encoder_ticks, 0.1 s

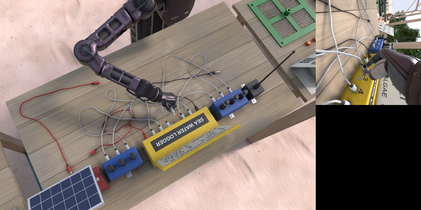R joints 66 80 -81 118 97 -29 -75, 462 -236 85, 61 -2 -79, 3 100 -1, 1, tips 13 30 104, 14 51 105, 5 38 52, -9 36 47, -18 35 42. Torso joints 632. Base. Camera 711 -524 1231, -24 20 -95, 50 87 6
2793,2963,1123,3387,3146,1714,1197,1,13,30,104,14,51,105,5,38,52,-9,36,47,-18,35,42,632,0,0,2048

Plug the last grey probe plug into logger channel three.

2826,2930,1082,3338,3206,1721,1123,0,16,53,94,17,28,94,5,38,52,-9,36,46,-18,35,42,632,0,0,2048
